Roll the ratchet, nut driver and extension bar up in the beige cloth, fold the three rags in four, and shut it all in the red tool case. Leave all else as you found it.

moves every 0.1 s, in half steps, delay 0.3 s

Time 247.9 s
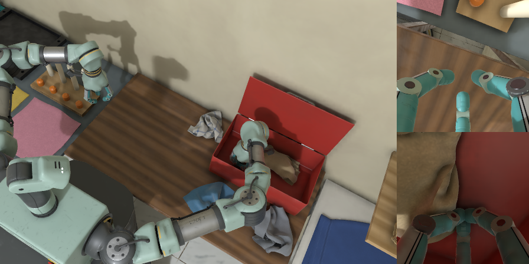C558 R572804400500600501445501416000t500497646i504506646m494505646e558733331 L431781453500600500466500594026t500521647i518490647m481490647e362728443

R506496515
R507498517502500499500
R506498515
R506498515
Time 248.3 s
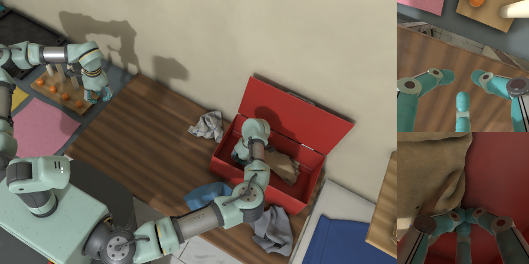C558 R574804403501600502445502416000t500497646i504506647m494505646e557734334 L431781453500600500466500594026t500521647i518490647m481490647e362728443

R506496515502500499500
R505496513
R503496510
R502498503
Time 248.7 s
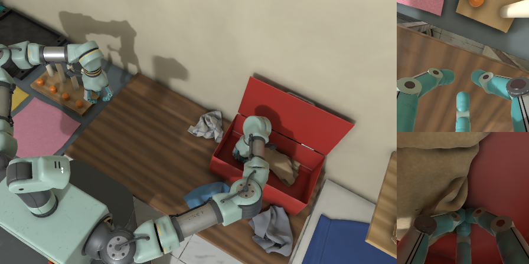C558 R575804406501600502445502416000t500497646i504506647m494505646e556735337 L431781453500600500466500594026t500521647i518490647m481490647e362728443

hold
hold
hold
hold
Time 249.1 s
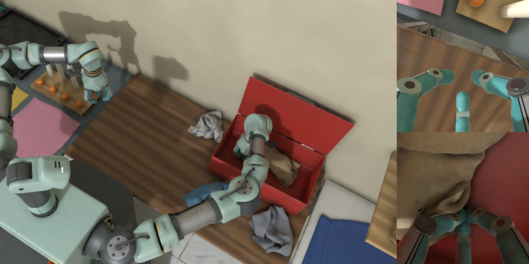C558 R576804408501600503446503416000t500497646i504506647m494505646e555735338 L431781453500600500466500594026t500521647i518490647m481490647e362728443

hold
R499496498
hold
R499498498
R499498498
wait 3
R498496497
R497494495
R494492490
R493488483
R491486480
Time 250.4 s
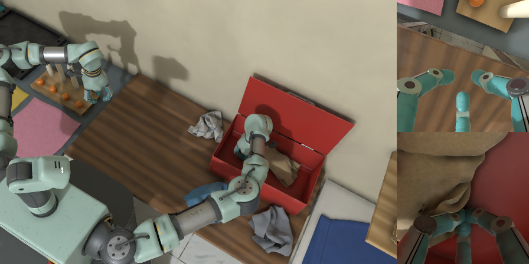C558 R576804407501600503446503416000t500497646i504506647m494505646e555735338 L431781453500600500466500594026t500521647i518490647m481490647e362728443

R489484478
R489486478
R491486480
R492488486
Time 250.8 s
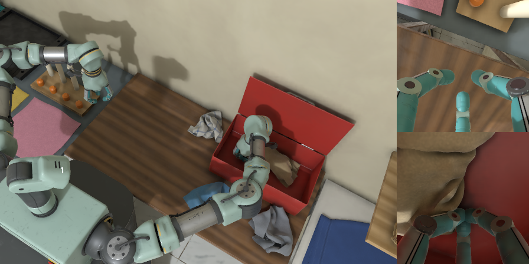C558 R575802405501600503446503416000t500497646i504506647m494505646e556734335 L431781453500600500466500594026t500521647i518490647m481490647e362728443

R494490490
Rt500520486i474482477m525485480
Rt500514491i481486485m518489487
Rt500507495i488491492m510494494
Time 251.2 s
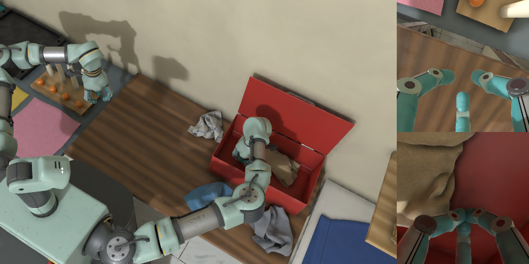C558 R574801402501600503446503416000t500497646i504506647m494505646e557732332 L431781453500600500466500594026t500521647i518490647m481490647e362728443

Rt500501499i496496498m503499499
Rt500502498
Rt500502498i496497497m503499498
R498490497t500496499i502500498m498502499
R498482497t500483501i514507500m488508501
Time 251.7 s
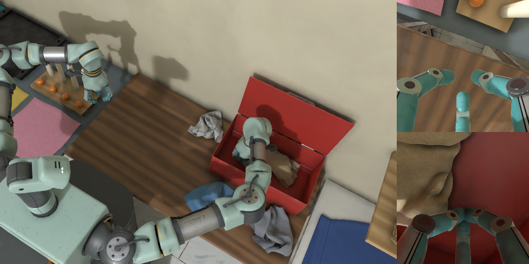C558 R574801402501600503446503416000t500494647i505506648m492505647e557732331 L431781453500600500466500594026t500521647i518490647m481490647e362728443

R499464494t500480500i521511500m481512501
R498450492t500480500e496472500
R498434489m490505500
R497424488t500495500
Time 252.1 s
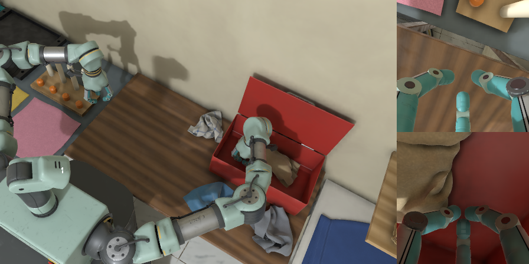C558 R574799402501600503446503416024t500480647i516511647m483511647e557731331 L431781453500600500466500594026t500521647i518490647m481490647e362728443

R497420488
R497418488i500499500
R499418487
R498420485m500499500
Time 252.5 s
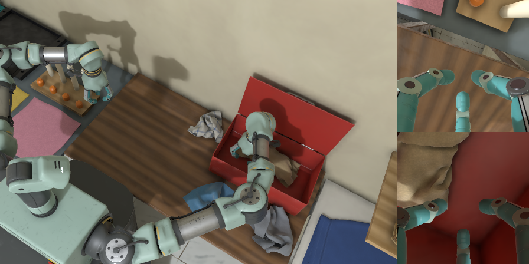C558 R574787400501600503446503416046t500469646i526516647m473516647e557725329 L431781453500600500466500594026t500521647i518490647m481490647e362728443

R496430477t500501501m501499500
R493442465502500499500
R489460446t500501500e505476450
R486474429
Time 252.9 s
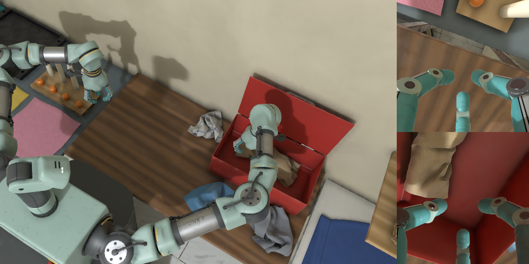C558 R574774398501600503446503416045t500469647i526515647m473515647e556718327 L431781453500600500466500594026t500521647i518490647m481490647e362728443

R483486417502500499500
R480492412
R480496407502500499500
R481498409
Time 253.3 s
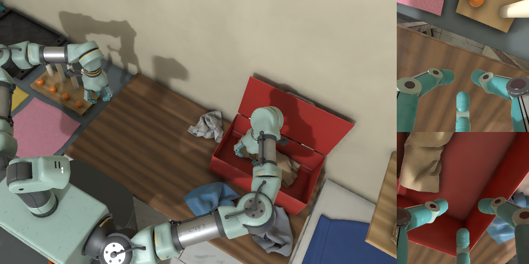C558 R572768387502600504446505416044t500470647i526515647m474515647e558715315 L431781453500600500466500594026t500521647i518490647m481490647e362728443

R482498415502500499500
R482498427
R485498444
R489496462
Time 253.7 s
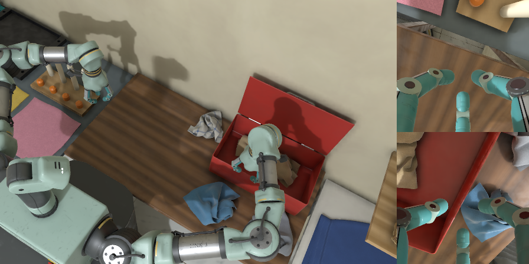C558 R569768372503600506446506416044t500470647i526515647m474515647e560718298 L431780453500600500466500594026t500521647i518490647m481490647e362728443

R495496480
hold
hold
hold
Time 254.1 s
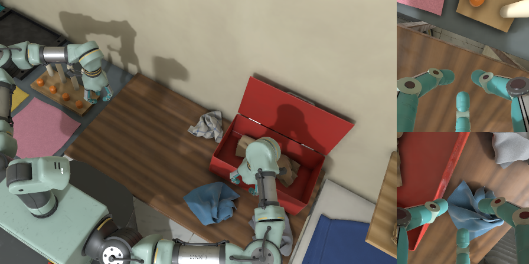C558 R567768364503600506446507416044t500470647i526515647m474515647e560720291 L431780453500600500466500594026t500521647i518490647m481490647e362728443

R495496499
R493496500 B500498500
R489496504 B500496500
R487498505 B500494500
R483498507 B500492500
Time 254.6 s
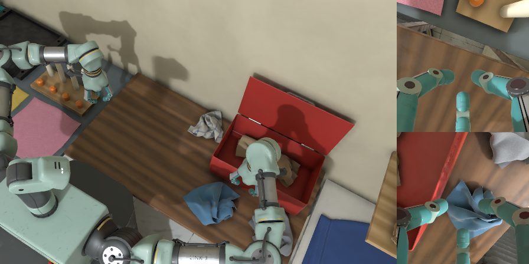C558 R567768364503600506446506416044t500470647i526515647m474515647e560720290 L432781453500600500466500594026t500521647i518490647m481490647e362728443

R480498509 B500490500
R475498513 B500488500
R471498515 B500487500
R469498514 B500485500
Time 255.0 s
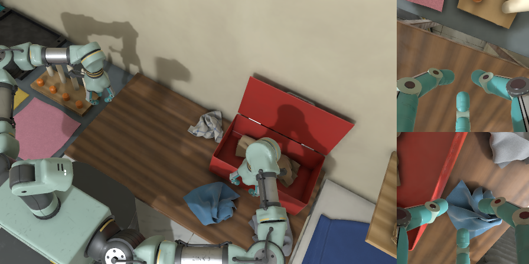C558 R567768364503600506446506416044t500470647i526515647m474515647e563719290 L434781451500600500466500594026t500521647i518490647m481490647e365728442

R467496515e497484523 B500484500
R466496518e496482521 B500484500
R465496519 B500484499
R463498520 B500483499
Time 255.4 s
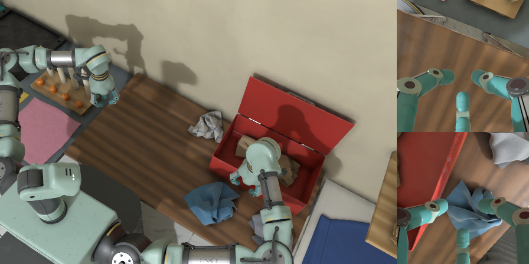C558 R568768363503600506446506416044t500470647i526515647m474515647e568718290 L439781448500600500466500594026t500521647i518490647m481490647e370728439

R460496519 B500483500
R462498518 B500483500
R464498517 B500484500
R466496518 B500485500
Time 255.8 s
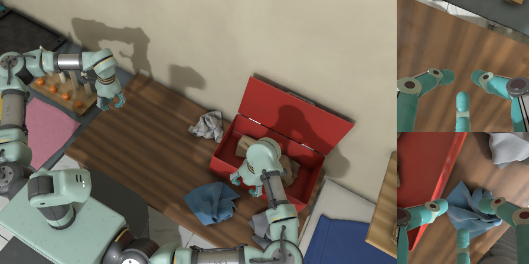C558 R568768363503600506446507416044t500470647i526515647m474515647e573715290 L445781445500600500466500594026t500521647i518490647m481490647e376728435

R470496516 B500486500
R470496516 B500487500
R474498511 B500489500
R477498509 B500491500
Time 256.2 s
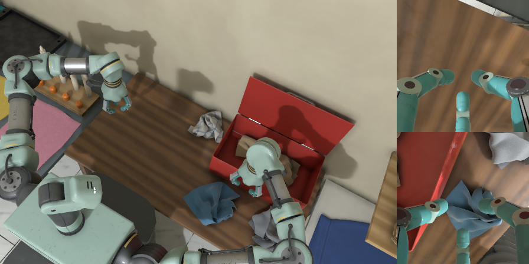C558 R567768363503600506446507416044t500470647i526515647m474515647e578713291 L451781442499600500466500594026t500521647i518490647m481490647e382728432

R482496508 B500492500
R485496506 B500494500
R490496503
hold
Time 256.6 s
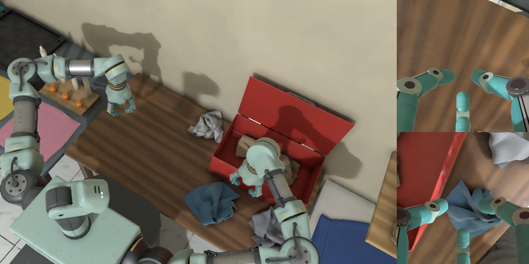C558 R567768363503600506446506416044t500470647i526515647m474515647e581712291 L455781440499600500466500594026t500521647i518490647m481490647e385728430

R494496501
hold
hold
hold
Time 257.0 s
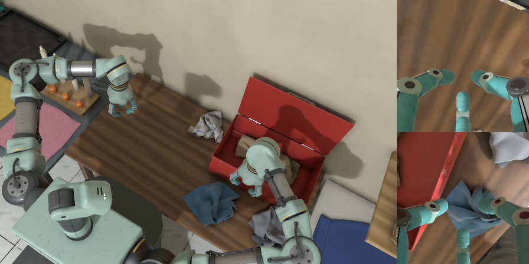C558 R567768364503600506446506416044t500470647i526515647m474515647e581712292 L455781439500600500466500594026t500521647i518490647m481490647e386728430

R499498498500504500500t500502500i498499500m502499500 L506498490500498500500t500501500i501499500m499499500
R496500498500508500500i496498499m504498499 L514500480t500506500i505497500m495497500
R495504499500516500500t500508497i490494496m510494496 L530502464500494500500
R495508499500524500500t500503499i497498499m504498499 L544504448500492500500
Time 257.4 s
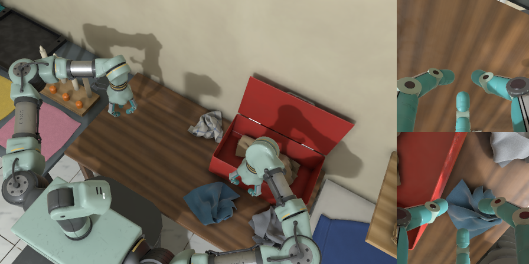C558 R567768364503600506445506417043t500470647i526515647m474515647e581712292 L455781439500600500466500594026t500521647i518490647m481489647e386728430

R495510499499532503500t500500501i501500501m498501501 L560504432500488500500
R492512498499536503500i504502502 L569506420500486500500
R492512498499540503500 L573506415500486500500
R492512498499540503500 L575508414500486500500
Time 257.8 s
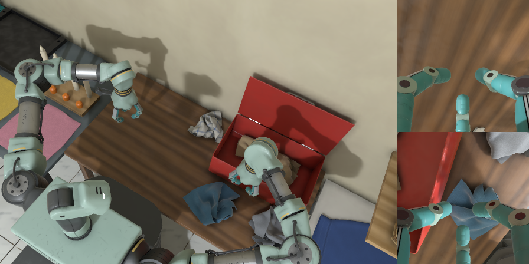C558 R566770364503600505435506424033t500475646i521512645m480512645e581711292 L462781432499600500462500592037t500527647i523487647m477487647e392729431

R490512499499540503500 L575508414499486498500
R490512499499540503500 L575508414499486498500
R490514499498540501500 L575506414499484498500
R490512499498540501500 L575506414499484498500
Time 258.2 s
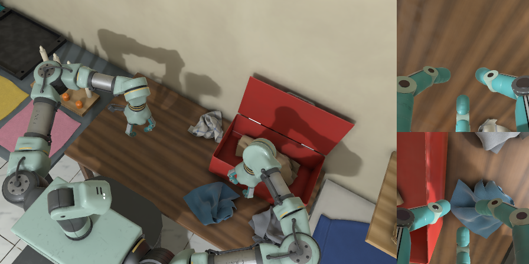C558 R565772364502600504419504442038t500473647i523513646m477514647e581710293 L475783417499600500454499589038t500527647i523487647m476487647e407731432

R490512499501540502500 L575508414500484500500
R490512499501540502500 L574508412500486500500
R492512498499540503500 L574508412500486500500
R490514499499540503500 L575508414501486497500
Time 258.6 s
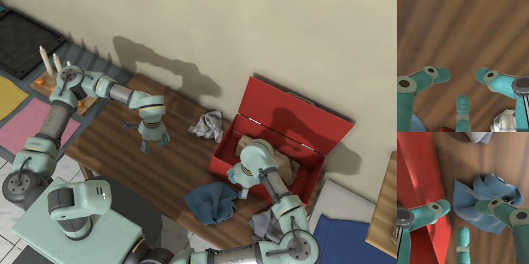C558 R564775364502600503407503463038t500473647i523513646m477514647e580709294 L489785402499600500446500584038t500527647i523487647m476487647e425734429

R490518499499538503500 L574510417501486497500
R489524502500534500500e504514514 L572514418499488498500
R491536505498528501500 L571524420499490498500
R492548510500520500500 L570534426
